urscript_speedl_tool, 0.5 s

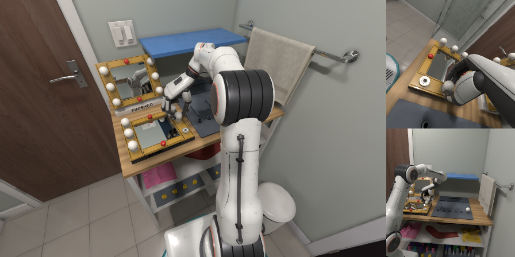R -72 494 595, 0 100 -1, -95 0 -32, 30, tips 21 41 176, 33 92 177, 9 92 177, -14 57 90, -30 56 82. Base. Head -20 45. Camera 584, 0 71 71, 100 0 0

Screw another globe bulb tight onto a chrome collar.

speedl(in_tool([-0.001, 0.000, 0.001, 0.01, 0.00, 1.56]), a=5)
rq_move(229)
set_thumb([0.001, 0.009, -0.002])
set_index([-0.001, -0.008, -0.001])
set_middle([0.001, -0.008, -0.002])
set_ring([0.001, 0.002, -0.015])
set_little([0.000, 0.004, -0.013])
set_base([0.000, 0.000, 0.000])
set_head([0.00, 0.00])
